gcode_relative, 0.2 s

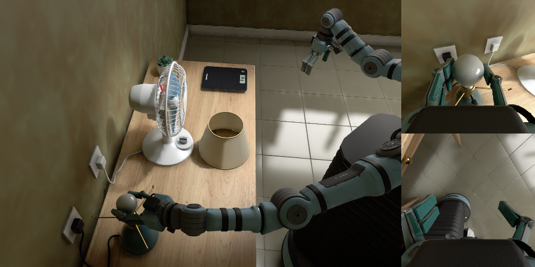R 552 -212 159, 0 0 -100, 0 -100 0, 120. L 455 780 227, 82 41 -41, 45 -89 1, 58. Camera -1 880 1047, 50 -40 -77, -63 -78 0

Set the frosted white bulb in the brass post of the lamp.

T1 G91 G1 X0.0 Y0.1 Z0.0 A0.0 B0.0 C0.0 S120.0
T2 G91 G1 X-0.2 Y0.1 Z0.0 A0.0 B-0.2 C-0.1 S73.6
